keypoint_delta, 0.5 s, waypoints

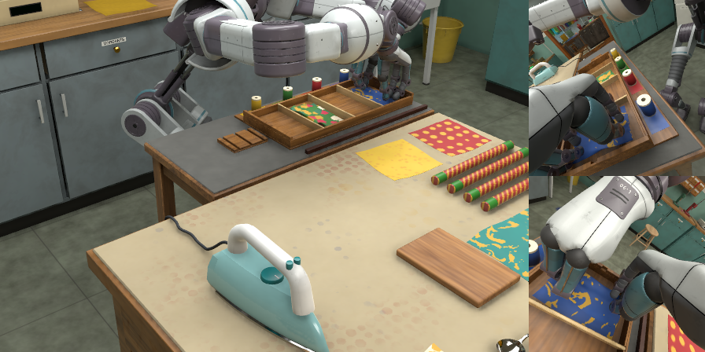R 371 774 1782, -6 100 -4, 78 7 62, 4, tips 21 46 153, 30 70 155, 6 70 154. L 302 771 1868, -10 100 -1, 77 8 63, 4, tips 22 -46 153, 30 -70 155, 6 -70 155. Base. Camera 808, 0 51 86, 100 0 0

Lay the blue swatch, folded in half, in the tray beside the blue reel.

R506501505498499497505499502t500500500i500501500m499502501 L507500505500501501500501501t500501500m500500500 B500500500
